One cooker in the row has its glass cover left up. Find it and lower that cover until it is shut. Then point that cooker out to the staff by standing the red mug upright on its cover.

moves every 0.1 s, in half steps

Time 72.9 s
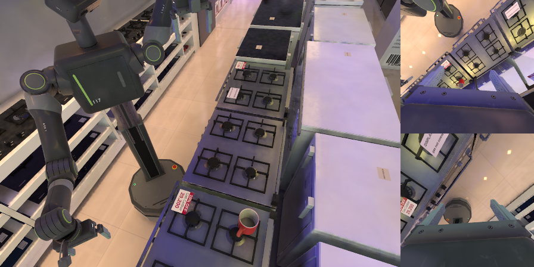C548 R390691298500600500409500458110e353662356 L489580440500600500591500542110e475539511

R497498503 L497498503500500500470
L502502499498496501500
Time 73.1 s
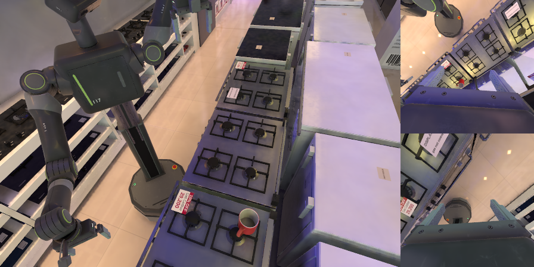C548 R390691298500600500409500458110e353662356 L489580440500600500591500542110e475539511

L509508496495490503500
R498500501 L520516489489482505500
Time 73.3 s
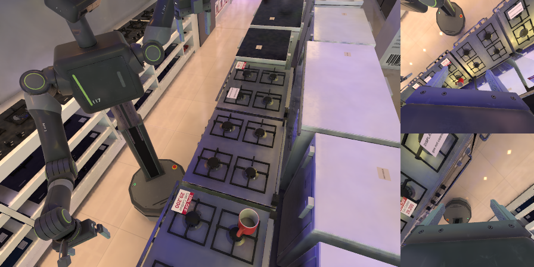C548 R389691298500600500409500458110e353662356 L491582438498600497588503547083e477540511

L531522484485476506500
L536524480484472508500
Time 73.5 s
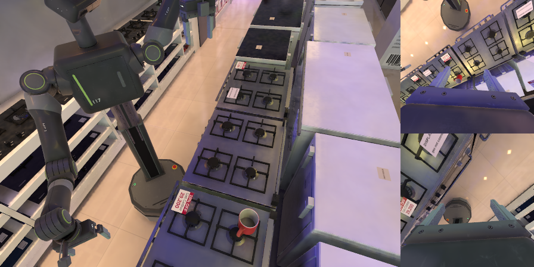C548 R390692298500600500409500458110e353662356 L495584436496599491583508555080e484545512

L538524478484470508500
L537524474484468508500
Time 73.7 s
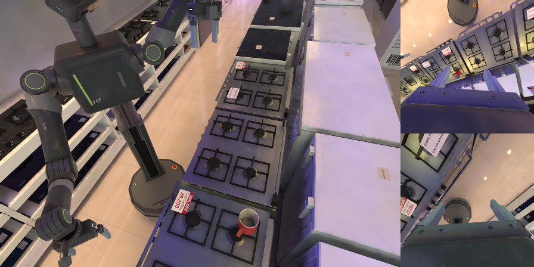C548 R390691298500600500409500458110e353662356 L500587433494599484575515564080e491551512

L536524472483468506500
L534522473483468506500
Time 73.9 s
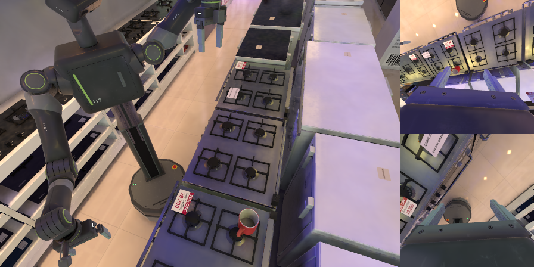C548 R390692298500600500409500458110e353662356 L504590430494597477566521572080e498558512

L534522471484468508500
L538522470484468508500
